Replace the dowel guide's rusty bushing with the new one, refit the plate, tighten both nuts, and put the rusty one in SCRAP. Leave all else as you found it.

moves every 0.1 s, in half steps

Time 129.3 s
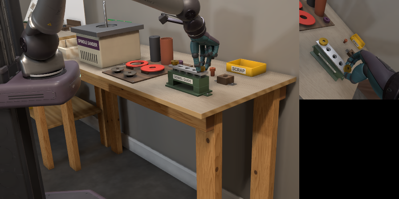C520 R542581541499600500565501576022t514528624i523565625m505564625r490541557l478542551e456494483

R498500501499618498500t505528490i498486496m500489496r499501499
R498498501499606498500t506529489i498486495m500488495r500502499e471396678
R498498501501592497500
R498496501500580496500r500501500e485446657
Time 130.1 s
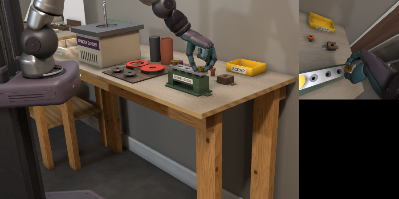C520 R542582541499600501600501496021t513528624i525564625m505564624r490543556l478542551e449471531

R501496502497570499500e495506620
R500496500497574499500
R502496499497582499500
R501496497497600499500t507528489
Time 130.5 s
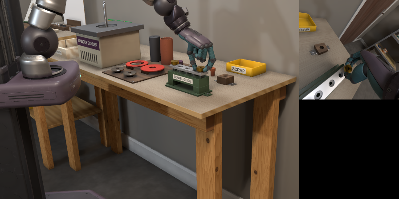C520 R542582542499600501587501451020t513529624i525563625m505565625r490543556l478542551e449472549

R501496497497620499500
R501496497497634499500t510527490i497488496
R498496496497640499500t512526490i497489496m500488495
R496496497497642499500t514525492i497491497
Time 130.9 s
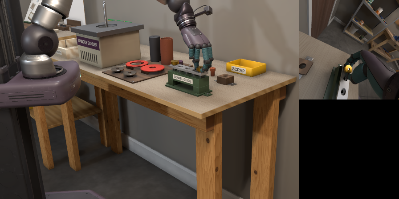C520 R542582541500600501534500406020t508528623i525562625m506565625r490543556l478542551e455480563

R496496497498642501500t516524492m500488495
R501496502500642500500t517524492m500492497
R498498501499642503500t513524492
R494498501502642504500t507525491m499487495
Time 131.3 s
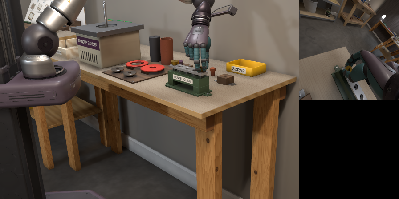C520 R543581540502600499457500410011t526536622i523559624m506566625r490543556l478542551e468493570

R491500505502636504500t496518494i498492497m499485494
R490500507504618503500t492513495i499493498m499487495
R492500511504594503500t492506499
R494502514505560504500t492503499i500496499m500489496
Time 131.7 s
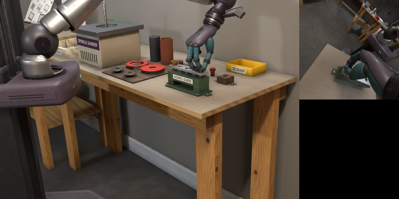C520 R543581539502600498414501449000t526547618i523556623m506564625r490543556l478542551e480503565

Rt491499501i500498500m500491497
R497504515t490495502i500500501m500493498
Rt490492503i500501500m499494498
Rt490490504i500502500m500495499
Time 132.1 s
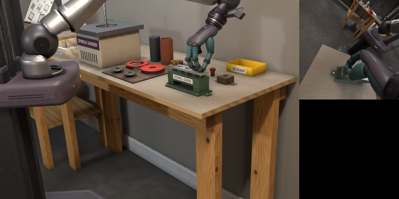C520 R542580539500600499408500462001t526546619i523558624m506565625r490543556l478542551e482506563

Rt490490504r500499501l500499501
Rt490488504i500503501m500497499r500499502
Rt489483505i500508501m499502499r500497503l501498503
Rt489477505i501511501m499507499r500499505l501499505
Rt488476505i501510501m500507500r500499508l501499504
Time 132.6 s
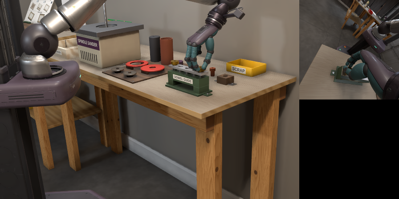C520 R542580539500600499407500462005t527545619i523564625m506566625r490541559l478540553e482506563

Rt486472505i500506500
Rt484470505l500500502
Rt488484500l500500502
Rt498500500
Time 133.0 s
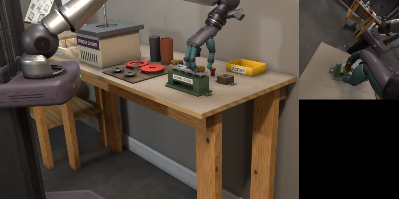C520 R542581542500600500408500461043t512514625i523572625m506572625r490540566l478540558e483506563

Rt503507500l500500502
Rt504508500
R499496498
R499492498l501499501
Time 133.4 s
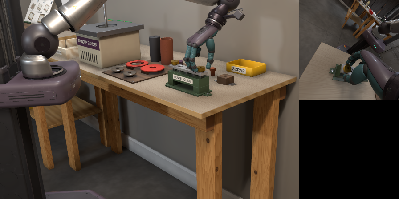C520 R542581542500600500408500461037t514521624i523572625m506572625r490541566l478540559e483506563

R497482499500484500500
R497472499500460500500t500502500i500498500m500497500
R500464509499428498500t501506499m500497499l500500499e458456524
R508462523499400498500t500501500i500499500m500498500
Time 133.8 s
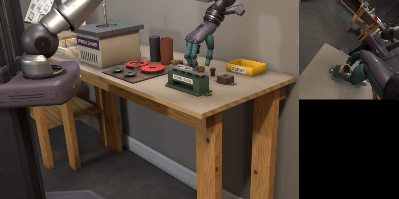C520 R542578541500600500413500450034t515522624i523571625m506570625r490540566l479539560e479502565

R514468545500380500500t501508499i500496500m500496499
R520480564498370501500t500499500i500499500m500500501
R524490577498366501500t500499500m500501500
R527496583500364500500
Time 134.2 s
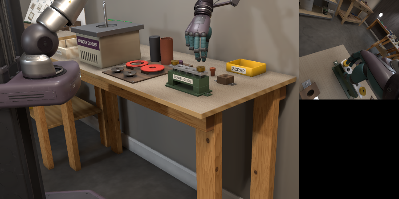C520 R545574550500600500470500405029t515525624i523569625m506569625r490540566l479539559e468493571

R528498585500364500500
R526498585499364498500
R527498587499364498500
R526498590499364498500
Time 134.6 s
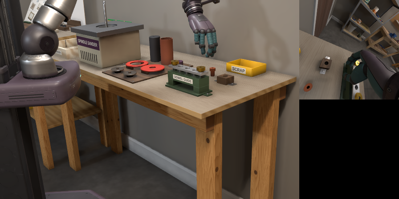C520 R550574564499600500544500410030t515524624i523569625m506569625r490540566l479539559e457484571

R527500587500366500500
R527500587502366499500
R527504583502366499500
R526512581504366498500
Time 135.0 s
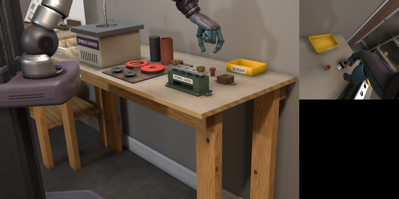C520 R555575579498600499594501465030t515524624i523569625m506569625r490540566l479539559e455479562

R523528569503378496500
R520548552503398496500
R513558534503430496500
R508562516
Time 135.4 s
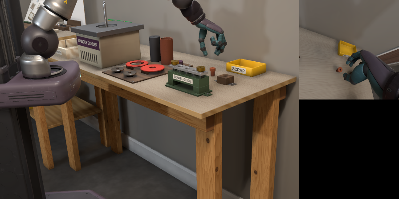C520 R558581588499600498597501524030t515524624i523569625m506569625r490540566l479539559e465482548

R503550505504484498500
R500534500
hold
hold
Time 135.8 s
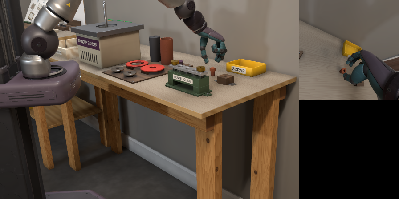C520 R559588590500600500595500531030t515524624i523569625m506569625r490540566l479539559e469484547

R498502496
hold
hold
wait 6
R498512496
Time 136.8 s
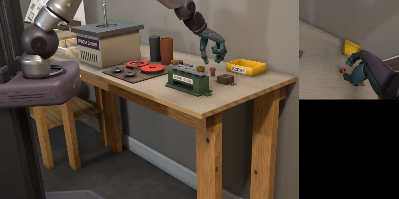C520 R559589589500600500595500531030t515524624i523569625m506569625r490540566l479539559e469485547

R497524495
R497534495
R498534496t500505500i500495500m500495500
R499526498t500509500i500490500
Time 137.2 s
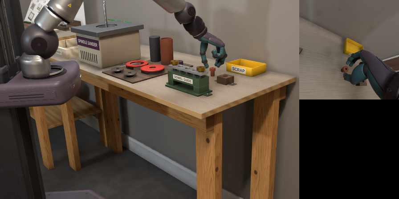C520 R559593589500600500595500531028t515525624i523568625m506568625r490540566l479539559e471486548

R499516498t500506500i500495500m500495500
Ri500495500m500495500
Rt500497500i500500499m500495500
Rt501508497i499494498m500497498r500500499
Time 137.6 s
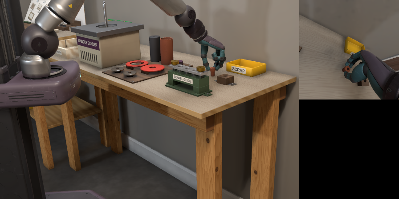C520 R559595589500600500595500531018t515529624i524562625m506562626r490540566l479539559e472487548

R497500499t502520494i499491497m499494497r500500497l501500498
Rt502521494
Rt501518494i499491497m500493497r500500497l501501497
Ri498490497r500500497
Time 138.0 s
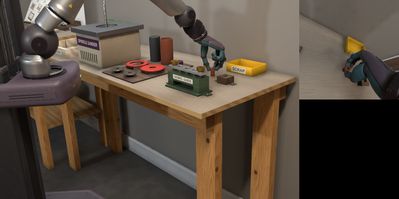C520 R559595589500600500595500531014t516533623i524562625m506563625r490540563l479539557e472487549

Rr500500497l500500498
R499496498r500500497l500500498
R499494498
R499486498t502516495m499492497r500501497l500501498
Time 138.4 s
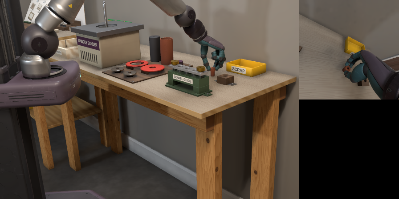C520 R559595589500600500595500531015t515533623i524562625m507563625r490540559l479540554e471487549

R499476498
R502462499
R506446499i498490497r499501498l500501498
R526442507
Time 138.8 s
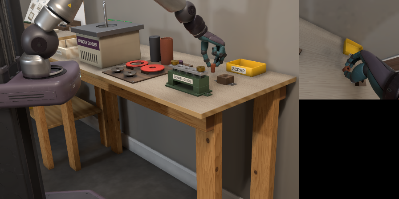C520 R559590589500600500595500531015t515532624i524561625m506562625r490541557l478541552e470485547

R557446513e526520480
R590460521e553548488
R616478528t502520493i498489496m500491496r500501500
R625490528t502522491i498487495m500490495
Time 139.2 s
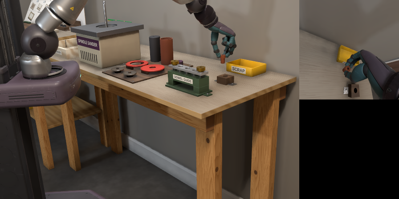C520 R572583592500600500595500531014t515533624i524561625m506562625r490542556l478541551e476491545

R623496529t503525490i498486495m500489495
R605498524
R584498519
R558498513
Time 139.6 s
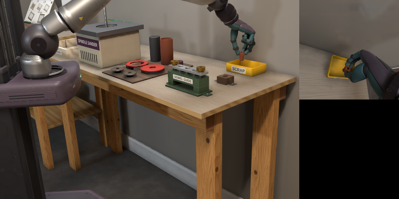C520 R590584597499600500595501531014t515533623i525561625m506562625r490543556l478541551e488507549

R532500506
hold
hold
hold
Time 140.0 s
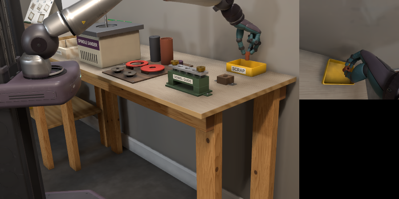C520 R594584598500600500595500531014t515533623i525561625m506562625r490543556l478541551e490512550

hold
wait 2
R493514495
R489530492
R491542491
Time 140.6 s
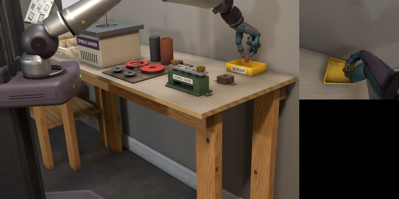C520 R593587597500600500595500531014t515533623i525561625m506562625r490543556l478541551e490512550

R495544494
R495540496
R496532497t502517494i497489496m500492497r500501499
R496520497t502516494i497490496m500493497
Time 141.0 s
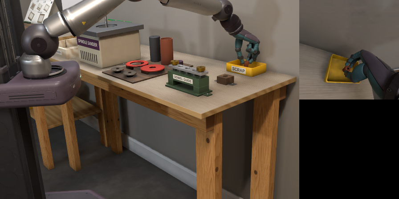C520 R593593597500600500595500531014t515533624i524561625m506562625r490543556l478541551e491514550

R499512498
R499504498i498490497
hold
hold
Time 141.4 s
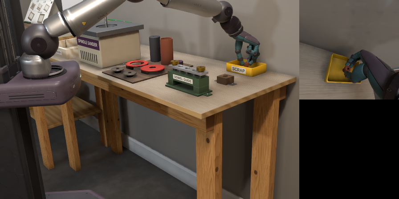C520 R593594597500600500595500531015t515532623i523561625m506562625r490543556l478541551e491514550

Rt501513496i499492497m500495498
Rt500504499i500497499m500498499
Rt500499500i500501500m500501500
Rt500497500i500503500m500503500
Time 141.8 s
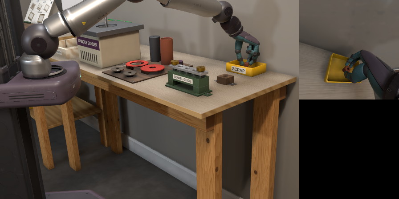C520 R593594597500600500595500531018t515530624i524563625m506564625r490543556l478541551e491514550

Rt500497500i499504500m500504500
hold
Rt500498500i500503500r500499502l500499501
Rr500496503l501497503
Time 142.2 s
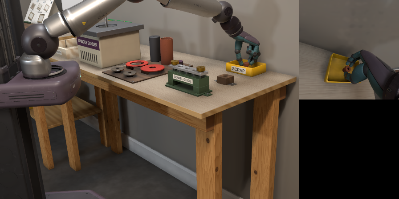C520 R593595597500600500595500531024t515528624i523567625m506567625r490542557l478541551e491514550

Rt500498500r500499505l501498505
Rr500499504
Rt500499501r500500506
Rt500499501m500501501l500500502
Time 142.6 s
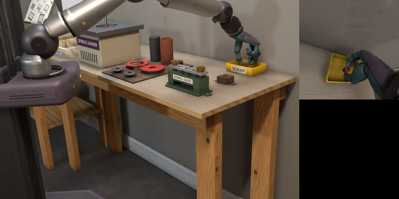C520 R593595597500600500595500531026t515526624i524567625m506567625r490540563l479539556e491514550

Rr500500504
R497492499l500500502
R497486499
R497472499l501500502
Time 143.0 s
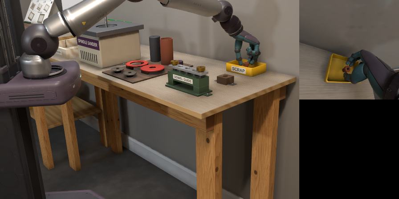C520 R593594597500600500595500531027t515526625i524567625m506568626r490540566l478539558e491514550

R499458498t500495500i500506500m500505500
R499442498t500489500i500512500m500511500
R495430496
R483412493
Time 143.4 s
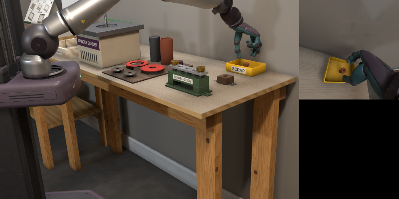C520 R593586597500600500595500531046t515517625i524577625m506577626r490540566l479539559e490511550

R467398488
R440402479
R420414472
R412428469
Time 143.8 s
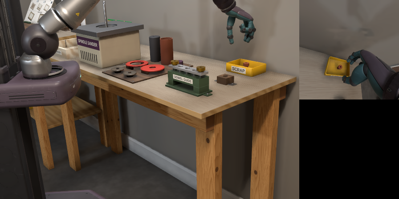C520 R584570594500600500595500531049t515515625i524579625m506579626r490540566l479539559e482498546

R415440472
R432454477
R448466482
R467480488
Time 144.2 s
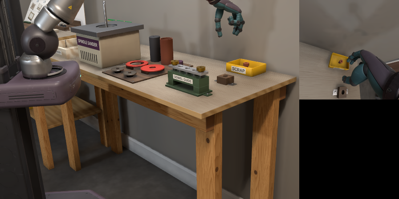C520 R573562590500600500595500531049t515515625i524579625m506579626r490540566l479539559e472486542

R480488492
hold
hold
hold
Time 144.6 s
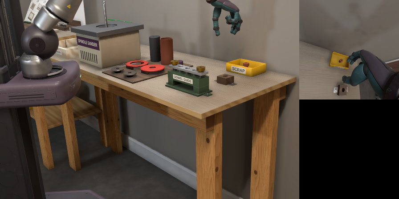C520 R572562590500600500595500531049t515515625i524579625m506579626r490540566l479539559e470484541

hold
hold
hold
hold
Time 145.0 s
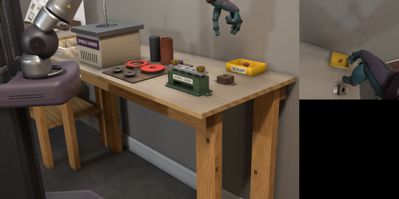C520 R572562590500600500595500531049t515515625i524579625m506579626r490540566l479539559e470484541

hold
hold
hold
hold
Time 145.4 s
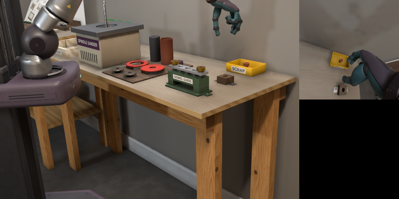C520 R572562590500600500595500531049t515515625i524579625m506579626r490540566l479539559e470484541

done
